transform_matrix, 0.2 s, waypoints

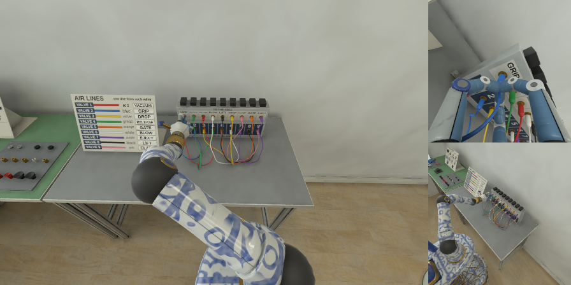R 698 309 1011, 98 -1 -21, 10 -87 48, 0, tips 0 -7 131, 4 3 132, -7 4 132. Base. Head 0 48. Camera 17 151 1593, 67 0 -74, 0 -100 0
matrix: 0.189 0.098 0.977 0.698 0.495 -0.869 -0.009 0.309 0.848 0.485 -0.213 1.011; gripper: 0.000; thumb: 0.000 -0.007 0.131; index: 0.004 0.003 0.132; middle: -0.007 0.004 0.132
base: 0.000 0.000 0.000
head: 0.000 0.836

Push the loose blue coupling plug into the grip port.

matrix: 0.189 0.096 0.977 0.696 0.494 -0.869 -0.010 0.310 0.848 0.485 -0.212 1.010; gripper: 0.037; thumb: 0.000 -0.032 0.137; index: 0.030 0.018 0.139; middle: -0.030 0.018 0.139
base: 0.000 0.000 -0.001
